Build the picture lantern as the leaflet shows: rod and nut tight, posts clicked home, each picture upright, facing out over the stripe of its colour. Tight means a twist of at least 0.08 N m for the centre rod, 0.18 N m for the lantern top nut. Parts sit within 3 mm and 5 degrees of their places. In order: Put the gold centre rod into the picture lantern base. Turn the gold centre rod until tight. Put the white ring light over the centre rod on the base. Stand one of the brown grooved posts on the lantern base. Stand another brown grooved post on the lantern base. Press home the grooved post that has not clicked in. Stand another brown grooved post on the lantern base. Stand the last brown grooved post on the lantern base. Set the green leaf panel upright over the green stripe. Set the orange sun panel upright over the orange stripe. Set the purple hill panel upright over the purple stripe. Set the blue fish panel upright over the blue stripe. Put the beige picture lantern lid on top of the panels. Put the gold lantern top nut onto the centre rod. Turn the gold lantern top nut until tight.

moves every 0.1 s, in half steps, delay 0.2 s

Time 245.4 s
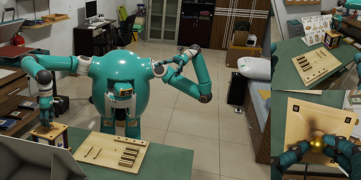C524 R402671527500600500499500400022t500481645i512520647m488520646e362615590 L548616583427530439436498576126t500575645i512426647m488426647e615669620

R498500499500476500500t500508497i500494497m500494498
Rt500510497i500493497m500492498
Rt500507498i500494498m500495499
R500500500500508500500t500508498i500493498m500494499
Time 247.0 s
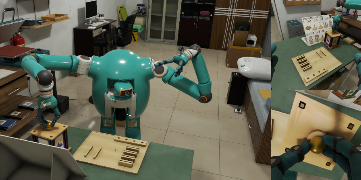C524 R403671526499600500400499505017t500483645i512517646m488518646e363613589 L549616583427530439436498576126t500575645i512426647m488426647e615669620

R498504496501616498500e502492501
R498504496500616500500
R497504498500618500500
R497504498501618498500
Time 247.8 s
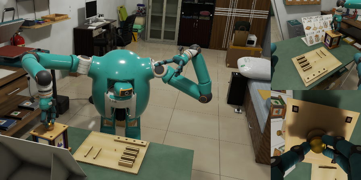C524 R402671526500600500525500597017t500483645i512517646m488518646e364611589 L549616583427530439436498576126t500575645i512426647m488426647e615669620

R496504502500616500500
R496504502501618498500
R499504502501618498500e501492503
R499504502500616500500
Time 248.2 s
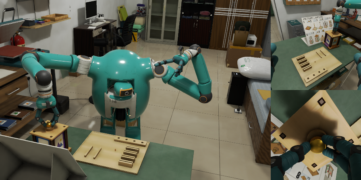C524 R402671526500600500591500542017t500483645i512517646m488518646e364610590 L549616583427530439436498576126t500575645i512426647m488426647e615669620

R501504503500616500500
R501506503501608498500t500508497i500493498m500494498
R499504502501566498500t500503499i500498499m500498499
R500504500500524500500t500499500i500501500m500501500
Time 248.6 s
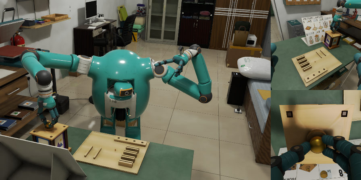C524 R402671527499600500590500457017t500483645i512517646m488518646e364609590 L549616583427530439436498576126t500575645i512426647m488426647e615669620

Rt500498500i500502500m500502500
Rt500498500i500502500m500502500
hold
R500500500500492500500
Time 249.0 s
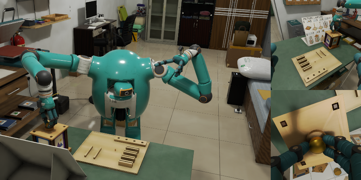C524 R402672527499600500580500440021t500481645i512519646m488520646e364609590 L549616583427530439436498576126t500575645i512426647m488426647e615669620

R498500499500452500500m500499500
R498500499500410500500m500499500e500498500
R499500497500392500500
R499500497499390502500
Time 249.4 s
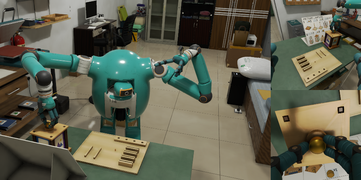C524 R402672527500600500592500462023t500480645i512520646m488520646e363609590 L549616583427530439435498576126t500575645i512426647m488426647e615669620

R499498497499390502500
R501500498499390502500
R501500498499388502500e502500497
R501500498499388502500
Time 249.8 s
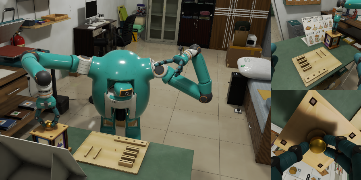C524 R402671526500600500590500543023t500480645i512521646m488520646e363610590 L549615583427530439436498576126t500575645i512426647m488426647e615669619

R502500497500390500500
R503502499501390503500
R503500499499388502500
R503500499500388500500
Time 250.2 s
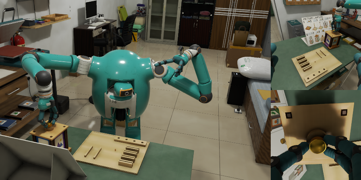C524 R402671526500600500528500596023t500480645i512521646m488520646e364611589 L549616583427530439436498576126t500575645i512426647m488426647e615669620

R502500501499388502500e500500500
R502500501499390502500
R502500501499390502500
R502502504500388500500
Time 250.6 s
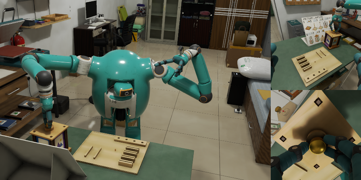C524 R403671526500600500446500584023t500480645i512521646m488520646e363612589 L549615583427530439436498576126t500575645i512426647m488426647e615669620

R501500503500388500500
R501498503499390502500e499500502
R501500503499390502500
R499500502499388502500
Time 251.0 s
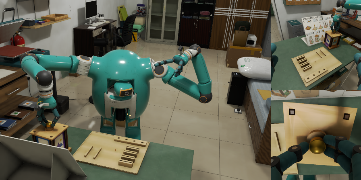C524 R403671526500600500401500515023t500480645i512521646m488520646e363614589 L548616583427530439436498576126t500575645i512426647m488426647e615669620

R499502502499388502500
R499498502500388500500e499498502
R496500502502388501500
R497500501499390502500t500503501i500497501m500497501
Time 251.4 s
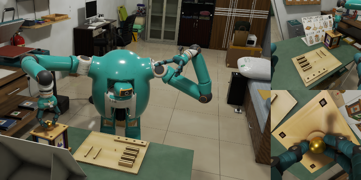C524 R403671527500600499423500436023t500480645i512521646m488520646e362615589 L548616583427530439436498576126t500575645i512426647m488426647e615669620

R497498501499390502500i500496501
R497500501499396502500t500499500i500495500m500501500
R500500500500434500500t500503499i500497499m500499499
Rt500508497i500494497m500495498
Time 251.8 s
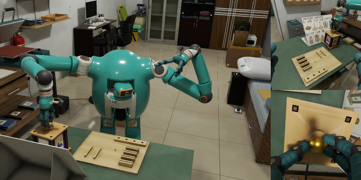C524 R402671527500600500496500400021t500481646i512520648m488518647e362615590 L548615583427530439436498576126t500575645i512426647m488426647e615669620

Rt500512496i500492497m500491498
R500500500500500500500t500508497i500493498m500493498
Rt500508497i500493498m500493498
Rt500511496i500491497m500491497
Rt500519491i500485494m500485494
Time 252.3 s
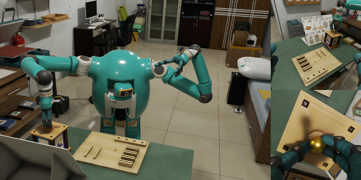C524 R402671527500600500516500401018t500483645i512518647m488518646e362616590 L548616583427530439436498576126t500575645i512426647m488426647e615669620

R500500500500508500500t500525488i500480492m500480492
R500502500500546500500t500525487m500480492e502492501
R502504501501588498500t500525487i500480492m500480492
R503504499501608498500t500526486i500479491m500480491
R503506499501612498500t500527485i500478490m500478490
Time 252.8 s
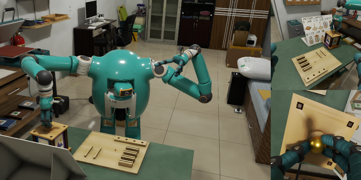C524 R402671527500600500491500400016t500484645i512517646m488516646e362615590 L549615583427529439435498576126t500575645i512426647m488426647e615669620

R501508498501612498500t500530483i500475489m500476489
R502510497501612498500e504492498
R502510497503610499500i500476489
R499510497503610499500
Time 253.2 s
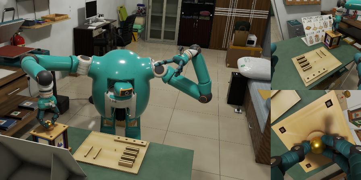C524 R403672527500600499419500441015t500484644i512517646m488516645e362615590 L549616584427530439436498576126t500575645i512426647m488426647e615669620

R498510496501612498500
R498508496501612498500
R498508496501612498500
R498510496501608498500e502492501
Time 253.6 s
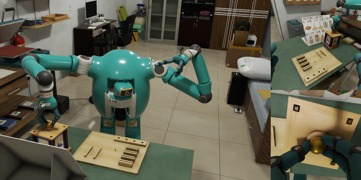C524 R403672526500600500402500521015t500484644i512516646m488516645e363614589 L549616584427530439436498576126t500575645i512426647m488426647e615669620

R497510498501592498500e502490501
R497508498500576500500
R497508498500568500500
R497508498501566498500
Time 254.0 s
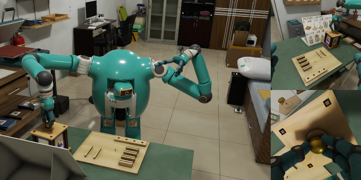C524 R403672526500600500443500582015t500484644i512516646m488516645e364612589 L549616584427530439436498576126t500575645i512426647m488426647e615669620

R497508498501566498500
R497510498500566500500
R496508499500566500500
R497508501501566498500
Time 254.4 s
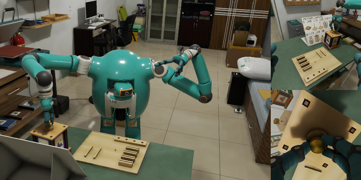C524 R403672526500600500489500599015t500484644i512516646m488516645e364612589 L549616584427530439436498576126t500575645i512426647m488426647e615669620

R497508501501566498500
R497508501500566500500
R497508501500566500500
R497508501500566500500
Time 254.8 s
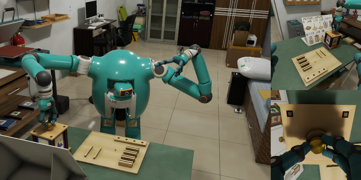C524 R402672526500600500538500593015t500484644i512516646m488516645e363612589 L549616583427530439436498576126t500575645i512426647m488426647e615669620

R497508501500568500500e501492503
R497508501500564500500
R498508499500548500500
R498508499500532500500
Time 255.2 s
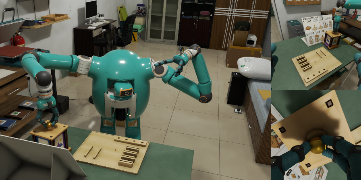C524 R402672526500600500578500563015t500484644i512516645m488516646e364611590 L549615584427529439436498576126t500575645i512426647m488426647e615669620

R498508499500524500500
R498508499500522500500
R498508499500522500500i500477491m500475489
R498508499500524500500
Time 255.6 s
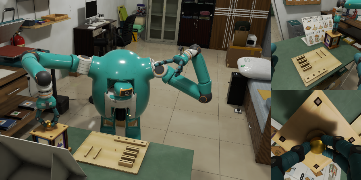C524 R402672526500600500590500543015t500484644i512516645m488516646e363610590 L549616584427530439436498576126t500575645i512426647m488426647e615669620

R498508499500524500500
R498508499500522500500
R498508499502522501500
R498508499502524501500
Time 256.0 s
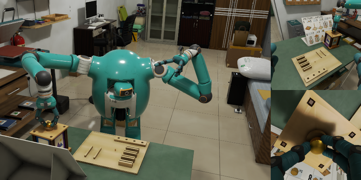C524 R402672526500600499596500527015t500484644i512516646m488517646e363610590 L549616584427530439436498576126t500575645i512426647m488426647e615669620

R498508499500524500500
R498508499500522500500
R498508499500520500500
R498508499500518500500
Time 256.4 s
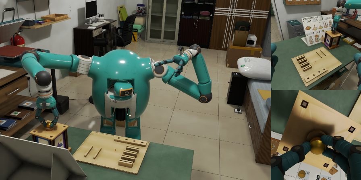C524 R402672526500600500599500511015t500484644i512516646m488517646e363610590 L549616584427530439436498576126t500575645i512426647m488426647e615669620

R499500497500494500500
hold
hold
R500502500
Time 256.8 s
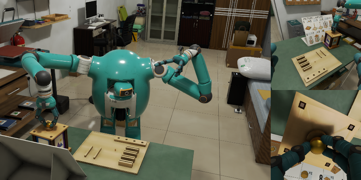C524 R402672526501600500600499509015t500484644i512516646m488517646e363610590 L548616583427530439436498576126t500575645i512426647m488426647e615669620

hold
R499500497t500517492i500487495m500485494
R501498498t500502500i500499500m500498500
R500494500t500499500i500501500m500501500
R498492499t500498500i500502500m500502500
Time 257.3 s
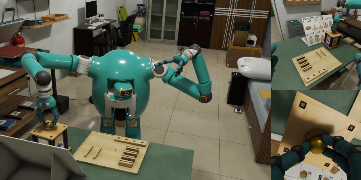C524 R402672526501600500600499509016t500484644i512516646m488517646e363610590 L549615583427530439436498576126t500575645i512426647m488426647e615669620

R498492499t500497499i500503499m500503499
Ri500502499
R500500500i500502500m500502500
Ri500501500m500501500
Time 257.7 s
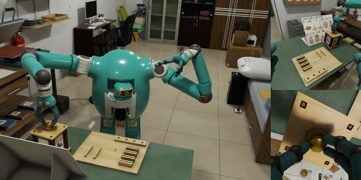C524 R402670526500600500600500509023t500480645i512520646m488520646e363610590 L549615583427530439436498576126t500575645i512426647m488426647e615669620

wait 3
Rt500499500
Rt500498500i500501500m500501500
R502502501t500498501m500501501
Rt500498501
hold
R498498499t500496500i500504500m500504500
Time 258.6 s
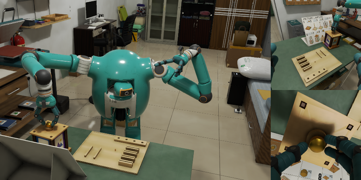C524 R402670526500600500600500509028t500477645i512522646m488522646e363610590 L548616583427530439436498576126t500575645i512426647m488426647e615669620

R500486500t500492501i500508501m500508500
R500472500
R501452503t500495500
R501436506499500502500i500502500
R504436519493500503500
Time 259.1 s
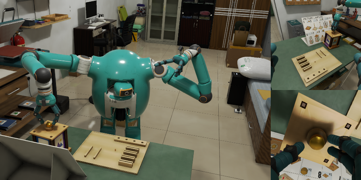C524 R402667526500600500600500509041t500470646i512528647m488529647e363609591 L548616583427530439436498576126t500575645i512426647m488426647e615669620

R507446533489500502500
R510460554482500502500
R515472572475500505500
R516480578474500507500
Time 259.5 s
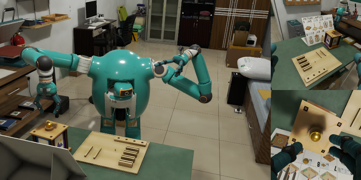C524 R403654530499600495600501509045t500468646i512530647m488530647e362605595 L549616583427530439436498576126t500575645i512426647m488426647e615669620

R515486575475500505500
R513490557482500502500
R508494539489500502500
R504498519
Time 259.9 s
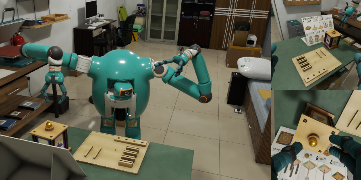C524 R406649546495597475599507508045t500468645i512530647m488531647e355604610 L548616583427530439436498576126t500575645i512426647m488426647e615669620

R501500506500500500500
hold
hold
hold
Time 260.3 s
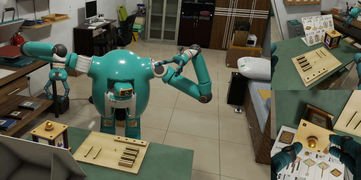C524 R407648551494595470599509508045t500468645i512530647m488531647e353604615 L548616583427530439436498576126t500575645i512426647m488426647e615669620

hold
hold
hold
hold
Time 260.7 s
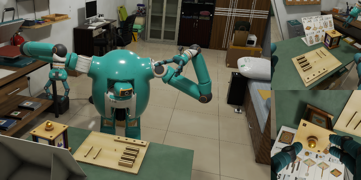C524 R407648551494595470599509508045t500468645i512530647m488531647e353604615 L548616583427530439436498576126t500575645i512426647m488426647e615669620

hold
hold
hold
hold
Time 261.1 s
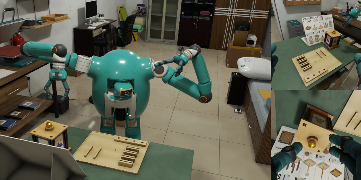C524 R407648551494595470599509508045t500468645i512530647m488531647e353604615 L548616583427530439436498576126t500575645i512426647m488426647e615669620

done
